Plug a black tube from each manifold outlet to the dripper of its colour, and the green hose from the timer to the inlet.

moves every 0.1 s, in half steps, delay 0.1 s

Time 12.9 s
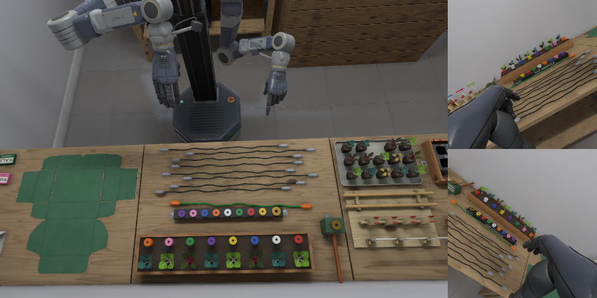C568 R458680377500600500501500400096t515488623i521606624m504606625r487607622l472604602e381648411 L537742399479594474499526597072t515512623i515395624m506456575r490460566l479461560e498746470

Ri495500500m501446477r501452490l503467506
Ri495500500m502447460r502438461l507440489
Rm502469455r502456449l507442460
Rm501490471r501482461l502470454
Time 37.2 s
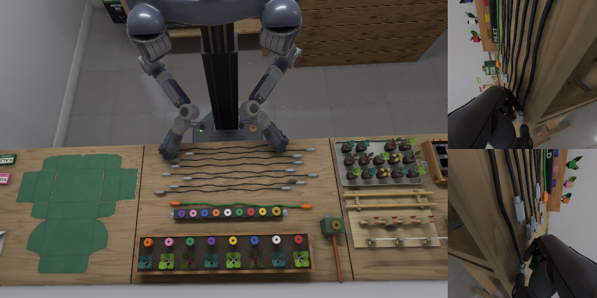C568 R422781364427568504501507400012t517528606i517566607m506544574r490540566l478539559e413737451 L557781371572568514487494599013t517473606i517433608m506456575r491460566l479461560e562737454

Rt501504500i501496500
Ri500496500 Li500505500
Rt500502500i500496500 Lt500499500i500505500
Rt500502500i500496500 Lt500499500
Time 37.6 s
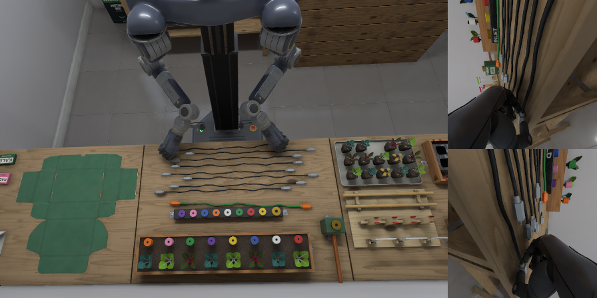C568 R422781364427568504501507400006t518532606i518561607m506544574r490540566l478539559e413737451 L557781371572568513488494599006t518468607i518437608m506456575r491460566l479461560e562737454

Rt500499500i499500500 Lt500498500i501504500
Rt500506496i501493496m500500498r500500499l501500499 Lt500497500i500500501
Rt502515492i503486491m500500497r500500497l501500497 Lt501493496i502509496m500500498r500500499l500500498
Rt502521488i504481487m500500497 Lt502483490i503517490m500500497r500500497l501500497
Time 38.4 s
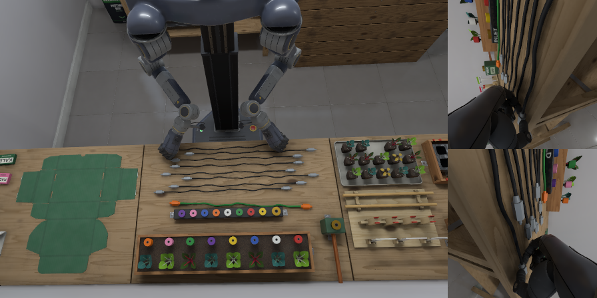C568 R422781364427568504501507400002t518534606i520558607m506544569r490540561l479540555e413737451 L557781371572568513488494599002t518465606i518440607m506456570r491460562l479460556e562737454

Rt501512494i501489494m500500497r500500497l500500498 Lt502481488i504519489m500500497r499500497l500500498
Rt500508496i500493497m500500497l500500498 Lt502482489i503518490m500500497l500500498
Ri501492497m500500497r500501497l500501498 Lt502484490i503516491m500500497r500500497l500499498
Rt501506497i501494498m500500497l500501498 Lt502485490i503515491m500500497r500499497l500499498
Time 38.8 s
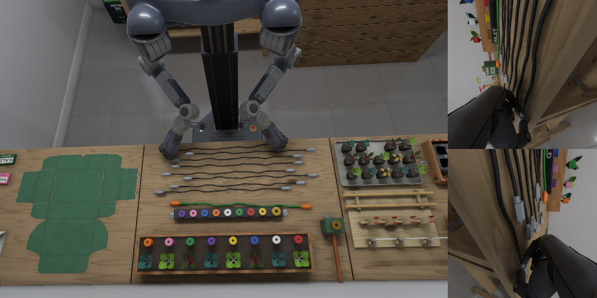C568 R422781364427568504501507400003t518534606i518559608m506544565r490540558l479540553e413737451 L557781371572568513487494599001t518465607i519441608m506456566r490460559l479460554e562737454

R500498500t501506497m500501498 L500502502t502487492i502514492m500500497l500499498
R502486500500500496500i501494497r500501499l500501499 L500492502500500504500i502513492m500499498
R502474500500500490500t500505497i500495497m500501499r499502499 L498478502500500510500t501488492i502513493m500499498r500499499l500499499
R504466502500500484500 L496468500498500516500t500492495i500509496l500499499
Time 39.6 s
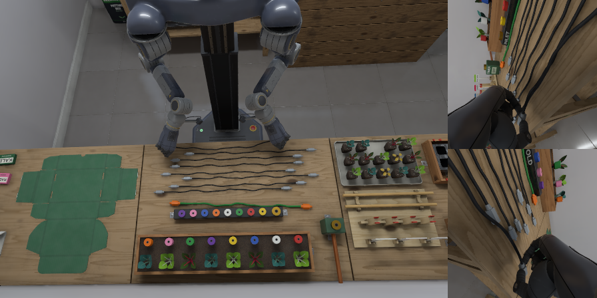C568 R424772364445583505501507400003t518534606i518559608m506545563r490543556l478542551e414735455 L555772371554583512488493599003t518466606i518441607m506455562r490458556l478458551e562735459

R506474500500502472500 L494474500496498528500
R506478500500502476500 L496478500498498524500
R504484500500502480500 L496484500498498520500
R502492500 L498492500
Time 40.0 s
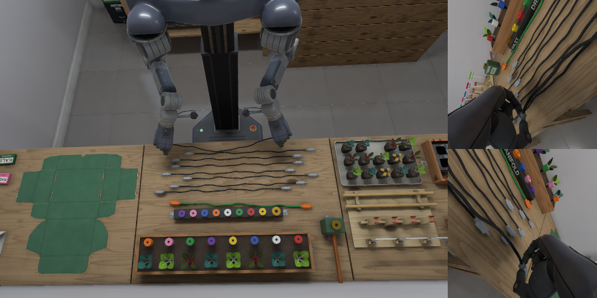C568 R426768364461592506501507400003t518534606i519559608m506545563r490543556l478542551e416735457 L553767370538592511488493599003t518466606i519441608m506455562r490457556l478458551e560733462

R500496502498500496500
Lt501494498i501506498
hold
hold
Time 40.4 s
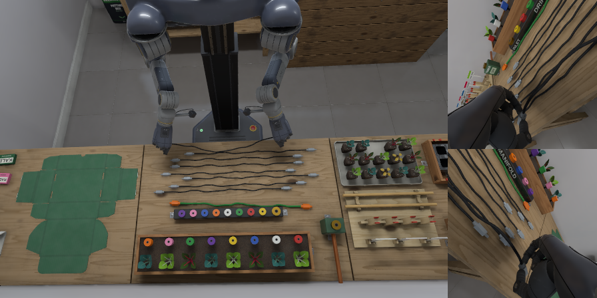C568 R426767364463593505501506400003t518534606i519559608m506545563r490543556l478542551e416734458 L553767370537592511488493599003t518466606i519441608m506455562r490457556l478458551e560733462

hold
R500502500
L500500500500500502500t500495497i500504497
R500502500 Li500504498
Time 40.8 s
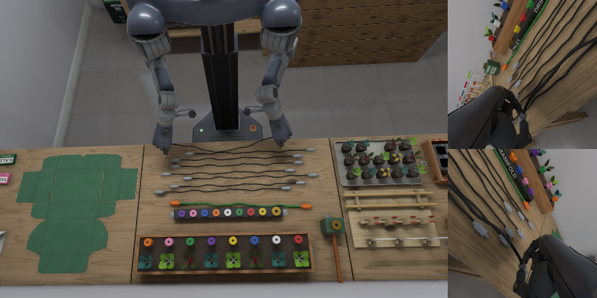C568 R426767364463593505501506400003t518534606i519559608m506545563r490543556l478542551e416734458 L553767370536592511488493599003t518466607i518442608m506455562r490457556l478458551e560733462

hold
L500498502
hold
Lt500495498
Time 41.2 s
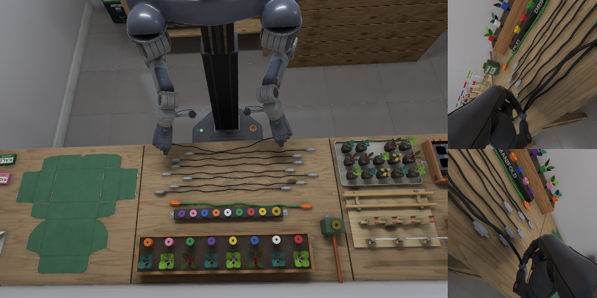C568 R426768364463593505501506400003t518534606i519559608m506545563r490543556l478542551e416734458 L553767370536593511488493599003t518466606i518441608m506455562r490457556l478458551e560733462

hold
R502496496500504496500 L496498496498498504500
R506490488498510488500 L488496486494492512500
R512482478494514482500 L480494476492486520500
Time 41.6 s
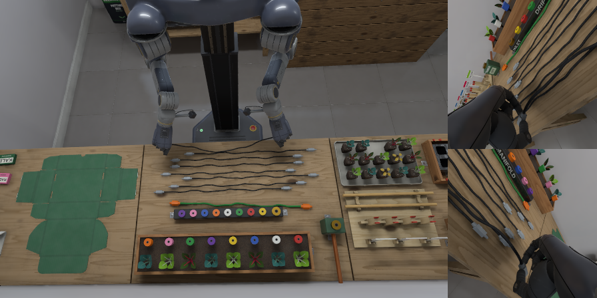C568 R427767363467594506498506400003t518534606i519559608m506545563r490543556l478542551e417736457 L552767369532594510485495599003t518466606i518441608m506455562r490457556l478458551e559734461

R514478472490518476500 L476492470490484526500
R516478468490522472500 L474490466486482528500
R518478468490522472500 L472490464486480530500
R518476468488522472500 L470490464486480530500
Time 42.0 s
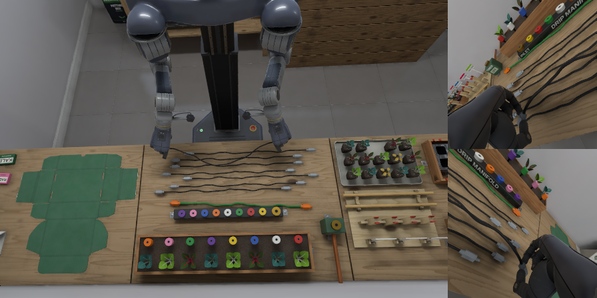C568 R430763357484599504485501401003t518534606i519559608m506545563r490543556l478542551e422739452 L546765362514599505475499597003t518466606i518441608m506455562r490457556l478458551e555737458

R518476466488522472500 L470490464484480530500
R516476466488522472500 L470490464484480528500
R516478466488522472500 L472492462486480528500
R518478464488522472500 L470492460484478528500
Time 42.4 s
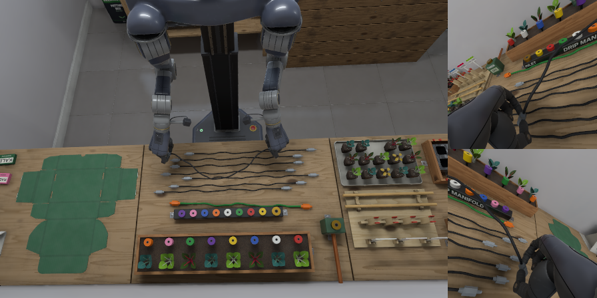C568 R435758349505600496469498405003t518534606i519559608m506545563r490543556l478542551e428743446 L539763353492600494460502592003t518466606i518441608m506455562r490457556l478458551e551740453

R518476462488524474500 L470490460484478528500
R518476462486522474500 L470490460482478528500
R520478460484522474500 L470490458482478526500
R520476458484522474500 L471492454482478524500
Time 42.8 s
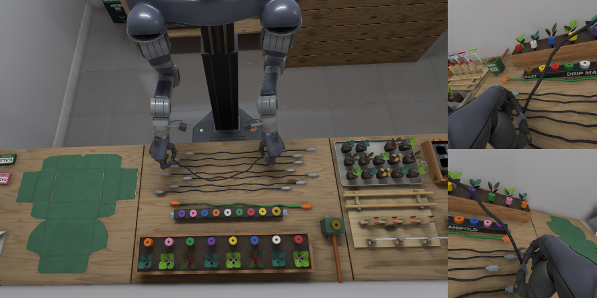C568 R440753340524596484452497412003t518534606i519559608m506545563r490543556l478542551e431745439 L532761343473594479445503583003t518466606i518441608m506455562r490457556l478458551e548742449

R518474456484522476500 L471490452482476524500
R521476448484522476500 L469490448480476522500
R523476436482522476500 L467488442480476522500
R523474422482522478500 L465488436480476520500
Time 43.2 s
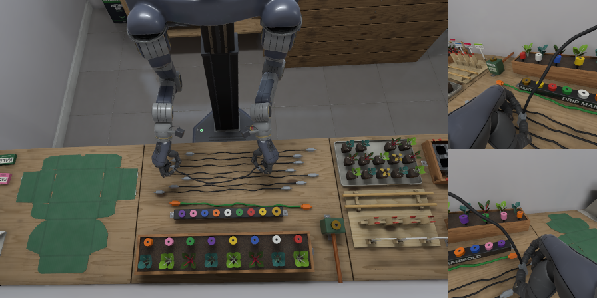C568 R445747328537587468438498422003t518534606i519559608m506545563r490543556l478542551e433747432 L525759331463584460431503572003t518466606i518441608m506455562r490457556l478458551e547744443

R527472410484520480500 L465488434482476518500
R527474402486516482500t501505497i501495497 L467486434484480514500
R523478400488512486500t501506497i501494497 L471486438486486510500
R521480398490510490500t501507496i501493496 L473486444488490508500
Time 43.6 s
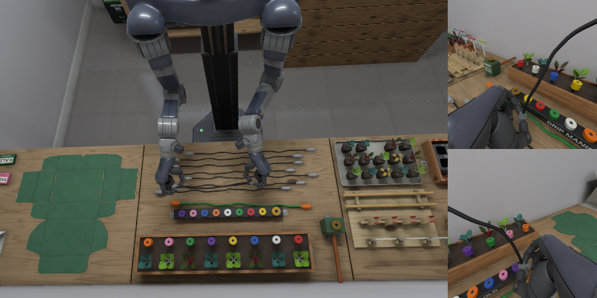C568 R451742306544577453427500431003t518534606i519559607m506545563r490543556l478542551e439747416 L517756315461573444420502560003t518466606i518441608m506455562r490457556l478458551e544747430

R519480398494508494500t501509495i502491495e539478412 L475488448492492504500
R521486398494506496500t501510495i502490495e539472414 L475492448494494502500
R523494396494506496500t501512494i502489494 L477498448492494502500
R519506400496506498500 L477510448492494502500
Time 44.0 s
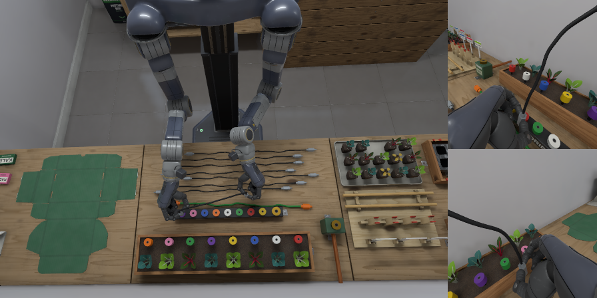C568 R457738280545572447423501436003t519534606i520558608m506545563r490543556l478542551e448741393 L511754301462568437416504554003t518466606i518441608m506455562r490457556l478458551e540747415

R519520408496504498500t501513494i501488494 L477524450494496502500
R517532428t501512494 L480534460
R512536456498502500500 L486536474498498500500t501494498i501506497
R508528480498502500500t501511494i502490494 L492528486t501495498i501505497
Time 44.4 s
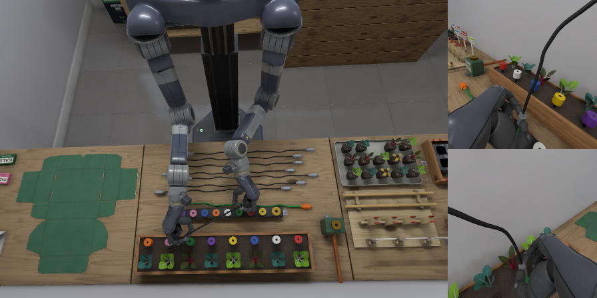C568 R460744263545570445422501438003t519534607i518558608m506545563r490543556l478542551e451736383 L506761291463566434415504552003t518466606i518441608m506455562r490457556l478458551e537746408

R504514496t501510495i502491495
Rt500507497i501494497 L500500502
Rt500504498i501496498 Lt500495498
Rm500500501
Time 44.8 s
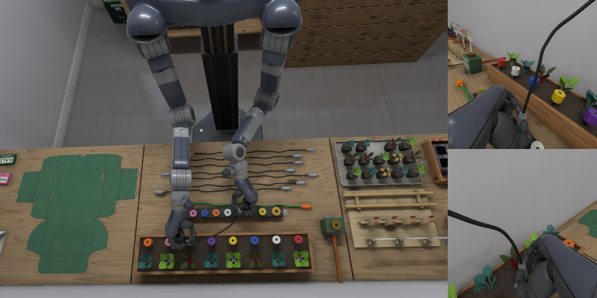C568 R461746263545570444422501438003t518533607i518558608m506545563r490543556l478542551e451735383 L506762291463566434415504552003t518466607i518441608m506455562r490457556l478458551e537746407

Rr500500501l500500501
Rm500500502
hold
L500496504
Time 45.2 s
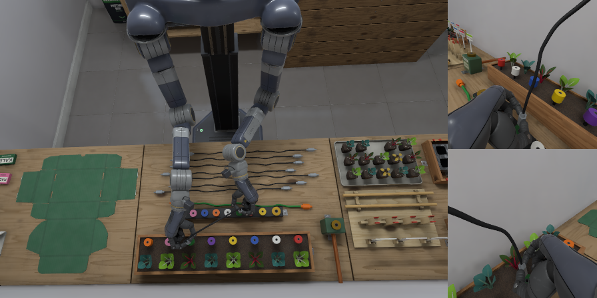C568 R461746262545570444422501438003t518533607i519558608m506545564r490543557l478542552e451736383 L506762290463566434415504552003t518466607i518441608m506455562r490457556l478458551e537746407

hold
hold
hold
hold
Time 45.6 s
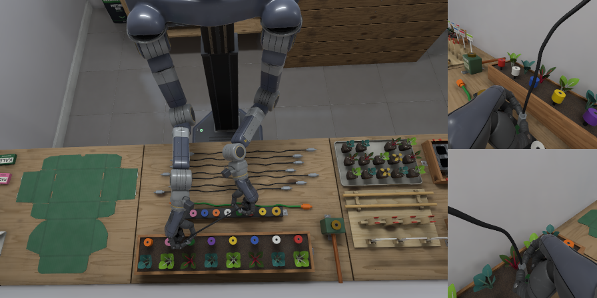C568 R461746262545570444422501438003t518533607i519558608m506545565r490543557l478542552e451736383 L506762291463566434415504552003t518466607i518441608m506455562r490457556l478458551e537746408

hold
hold
hold
R500504508498500504500 L498504502504500496500
R502508510496500510500 L494510502506500492500
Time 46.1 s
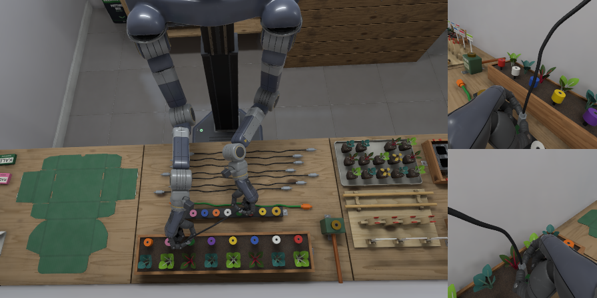C568 R461746262545570444422501438003t518533607i519558608m506545565r490543557l478542552e451736383 L506762291463566434415504552003t518466607i518441608m506455562r490457556l478458551e537746408

R502510508496500508500 L494510502
R500508504 L498510502
R500508502 L500510502
R500508502 L502510502
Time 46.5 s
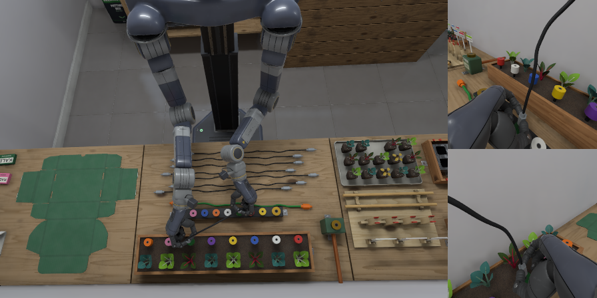C568 R461748264542571443422496438003t518533607i519558608m506545565r490543557l478542552e451737385 L505765291466569436415506552003t518466607i518441608m506455562r490457556l478458551e537746406

R500508502 L502510502
R500508502 L502508502
L500506502t499493497i501506497
R500502502 L500506502t499491496i501507497
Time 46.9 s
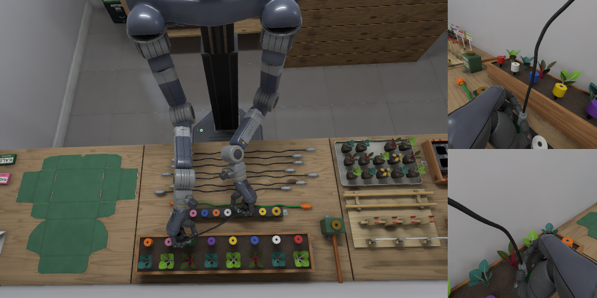C568 R461750264542570443422496438003t518533607i519558608m506545565r490543557l478542552e451737385 L505766291466568436415506552003t519467607i518442607m506455562r490457556l478458551e537746407

Lt500490495i502509496
Lt500488494i502510495
Rm500500499l501500500 Lt500487493i502511494
Rt500506497i501495497r500500499
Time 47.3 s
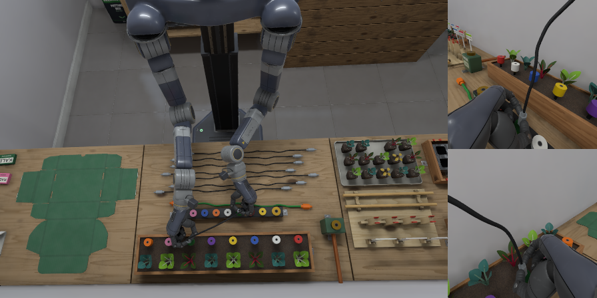C568 R461750264542570443422496438003t519533606i519558608m506545565r490543557l478542552e451737385 L505766291466568436415506552003t519466607i519442607m506455562r490457556l478458551e537746406

Rt500507497i501494497l501500499
Ri501493496m500500499l500500499
Rt500509496i501491496
Rt501511495i502490495
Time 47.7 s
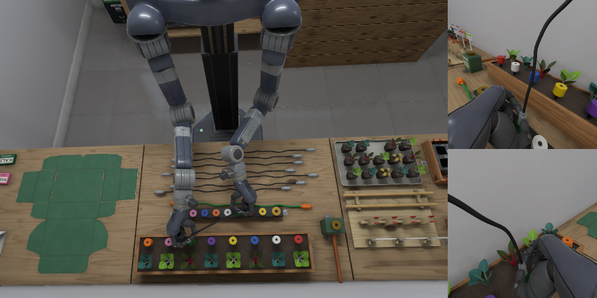C568 R461750264542571443422496438003t519533606i519558608m506545564r490543556l478542551e451737385 L505766291466569436415506552003t519466607i518442607m506455562r490457556l478458551e537746406

Ri502489494
Ri502490494
Rt500510495i501491495
hold
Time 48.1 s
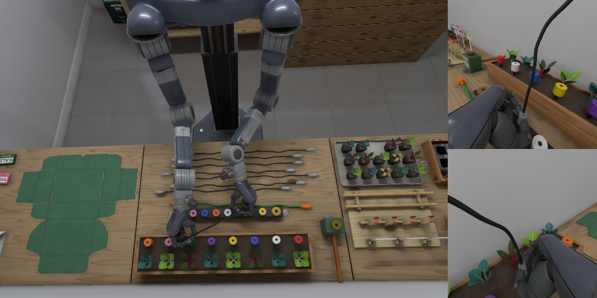C568 R461750264542571443422496438003t519533607i518558608m506545563r490543556l478542551e451737385 L505766291466569436415506552003t519466607i518442607m506455562r490457556l478458551e537746406

hold
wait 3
Rt501517491i503485491m500500501l501500501 L500504502500498498500t500481489i503517490m500501501r500500501
R502500502t502525484i505478484 Lt501475483i505522484
Rt502526483i505477483 L500504504t502474483
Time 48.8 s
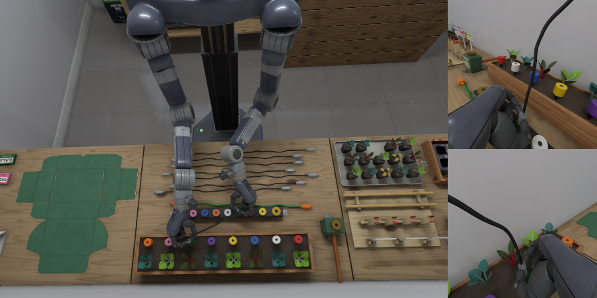C568 R461750264542571443422496438003t519534607i519558608m506545563r490543556l478542551e451737385 L505766291467569435415507551003t519466607i519442607m506455563r490457556l478458551e537746406

R502502502t502526482i505476482m500500499l500500499 L500504502t502474482i504523483
L500506502m500499500r500500499
R500508502 L500510502
R500512502 L500514502
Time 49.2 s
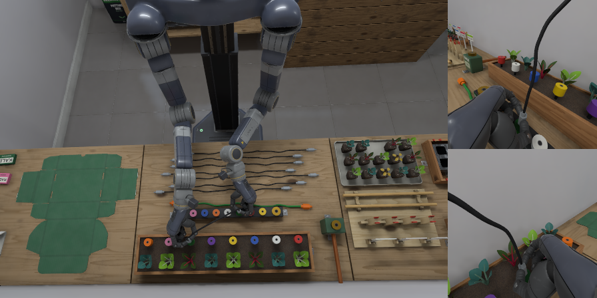C568 R461750264542570442422495438003t519534607i519558608m506545563r490543556l478542551e451737386 L505766291467568435414507551003t519466607i519442607m506455563r490457556l478458551e537746406

R500518502 L502520502
R500522502 L502522502
L502522502
hold
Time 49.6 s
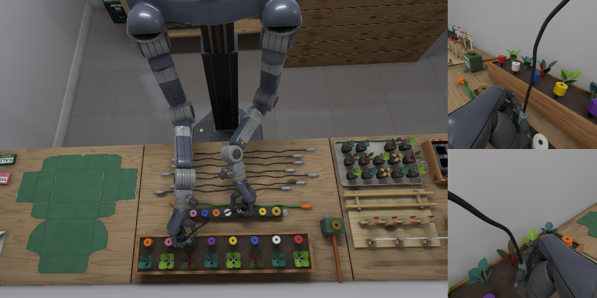C568 R461751264542570442422495438003t519534607i519559608m506545563r490543556l478542551e450737386 L505767291467568435415507551003t519466607i519442607m506455563r490457556l478458551e537746407

hold
L500518502
hold
hold
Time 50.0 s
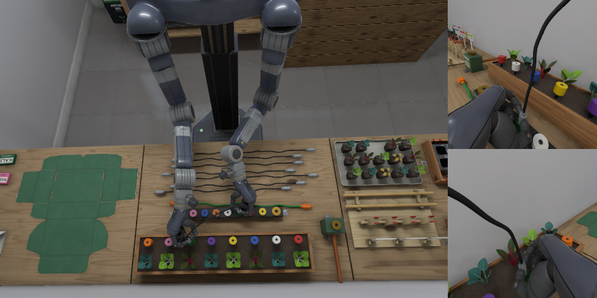C568 R461751264542570442422495438003t519534607i519559608m506545563r490543556l478542551e450737386 L505767291467568435414507551003t519466607i519442607m506455563r490457556l478458551e537746406

R500510502t501514492i503486492 L500512502t500486492i502513493
R500504502t499500500i500499500 L500504502t501500500i500501500
R500500502t500498500i501501500 L500500502t500502500i500499500
R502496502502500500500t499497500i500503500 L500498502t500503501i501497500
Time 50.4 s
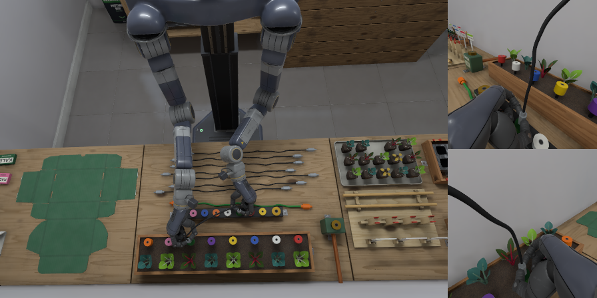C568 R461751264542570442422495438003t519534607i518558608m506545563r490543556l478542551e450737386 L505767291467569435414507551003t520466607i519441607m506455563r490457556l478458551e537746406

Rt500496500i500504500 L500498502t499504500i500496500
R502492502 L498496502
R502486500500500498500t500499500i500502500m500499503r500499502l500499501 L498488500502500502500t499501499m500501503r500501502l500501501
R502480498502500496500t499500500m500499507r500499504l501497503 L500480500506500506500i499499500m500502506r500503503l501503503
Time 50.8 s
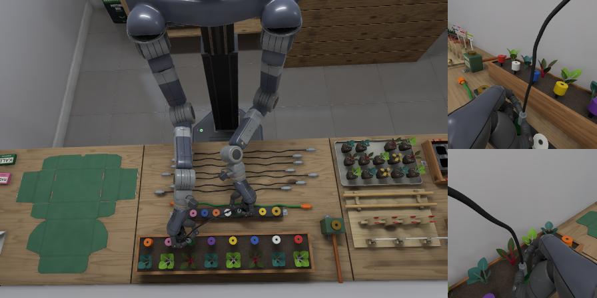C568 R461750264542571443422497438009t519530607i518563608m506545563r490542556l478541551e451737385 L505766291466569436414506551009t519470607i519437607m506455564r490457556l478458551e536746406

R500480498502500496500t499501500m500498507l501498505 L502478498508500506500t499499500m500502507r500501505l500501504
R500484500502500496500i499500500m500500506r500499507 L500482498506500506500m500501507r500501503l501501503
R500488500m500500505r500499505l500500502 L500488500t499500500m500500505r500499505l501500506
Rr500499505l500501503 Lt499500500r500501505
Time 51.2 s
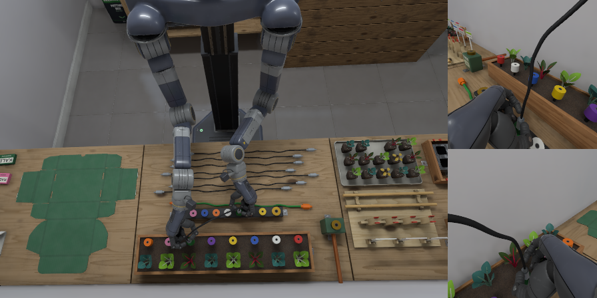C568 R461747263544571444422500438008t518530607i518563608m506543571r490541562l479539556e451736384 L505763290464570439414500551008t518470607i518437607m506457572r490459561l478460555e536745404

Rr500500502 Lr500501505
Lm500500501r500500502
Rm500500501l500500501 Lr500500501
hold
Rl500499501 L498500502
hold
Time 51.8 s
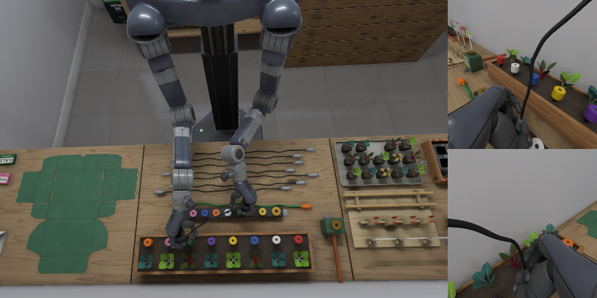C568 R461747263544571444422500438008t518530607i518563608m506543574r490541566l478540558e451736383 L505763290464570439414500551008t518470607i518437608m506457574r490460566l479460559e536745404

hold
Rl501500501
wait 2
R498500504t500505500i501495500 L502500504t500495500i500505501
R496500506
Ri501495500 Li500505500
R498500506t499502500 L502498502t500498500
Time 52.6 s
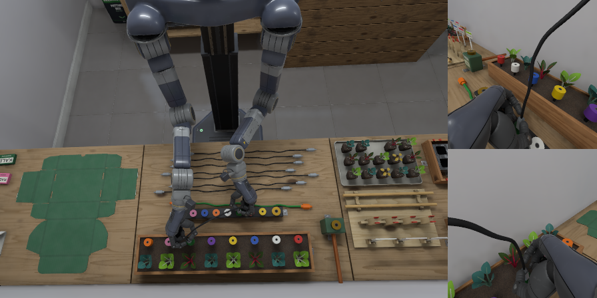C568 R461747264544571444422500438003t518534607i518560608m506543574r490541566l479539560e451736384 L505763291464570439414500551003t518466607i518440609m506457574r490460566l479460559e536745405

R498502504 L502502502t500500498i501505497
R500506504t500498499i500498499 L502506502t501491494i502512493m500500498r500500498l500500498
R500508502t501503497i501493497m500500498r500500499l500500498 L500510504t502484489i504518488m500500497r500500497
R500510502t501508494i502489494m500500497r500500497l500500497 L500512504t502482490i504517490m500500497l501500497
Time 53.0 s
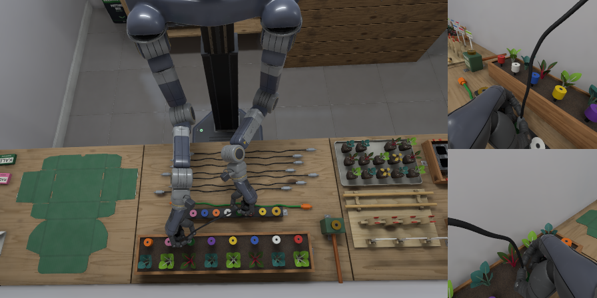C568 R461748264544571444422500438000t517535607i519557608m506543574r490541566l479539560e451737384 L505764291464570439414500551002t518467606i518442608m506457574r490460566l479460559e536745405

Rt501508496m500500497 Lm500500497r500500497
Rt500507497i501493497m500500497r500500497l501500497 L500512502t501484491i503515492m500500497r500500497l501499498
Rt499506497i500494497m500500497r500500497 Lt500485491i503514492m500500497l500500498
Rt499505498i500495498m500500497l501501498 Lt500486492i503513493m500500497r500500497l500500498
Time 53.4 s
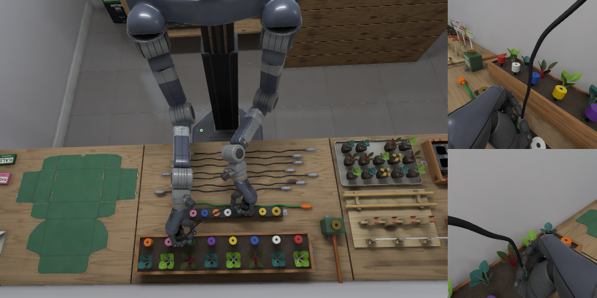C568 R460749264544570444422499438000t519535606i520555607m506543571r490540563l479539557e451737385 L505764291463570438414501552002t519467607i518443607m506457569r490460562l479460556e536745405

Rt499503499i500496499m500500497r500500497l500500498 Li502512494m500500497l500500498
Ri500497499m500500497l500500498 Lt499487493m500500497r500499497l500499498
Rt499502499i500498499m500501498r499501498l500501499 L500508502502500500500t499488493i502511494m500500497l500499498
Rt499502500m500501500r499501500l500501500 L500508502i502511495m500499498r500499498l500499498
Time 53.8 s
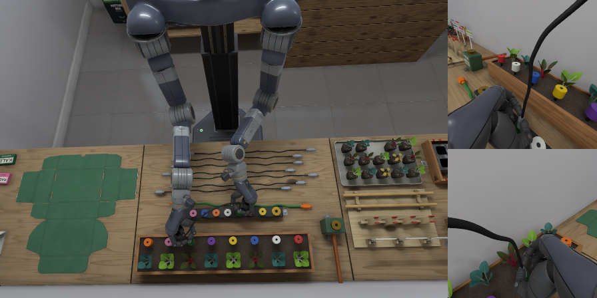C568 R460748264544570444422499438000t518535606i519555608m506543567r491540559l479540554e451737385 L505764291463570439414501552002t520467607i518442608m507457566r490460559l479460553e536745405

Rt499501500i500498500m500500502r500501502l500500502 Lt499489494r500499498
Rm500500503r500500503 Li502510495m500499499l500499499
Ri500499500m500500503r500500503l500499502 Lt498490494m500499499r499499499
R502508502m500500503l500499502 Lr499498499
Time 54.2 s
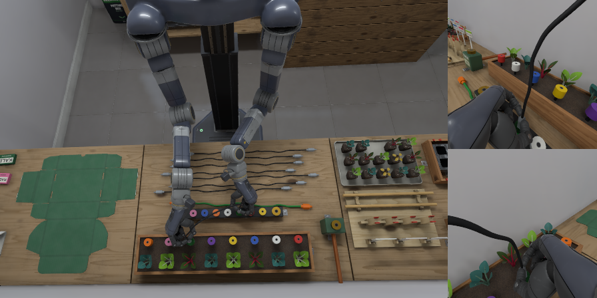C568 R460748264544570444422499438000t518535606i519555608m506544569r490541562l479540555e451737385 L505764291463570439414500552003t520467606i518442608m506455563r490458556l478458551e536745405

R502514502r500500502 L500514502t498490495
R502522502m500500502l501500502 L500520502
R502528500m500500502 L500526502
R502534498504500500500r500500501 L500530502
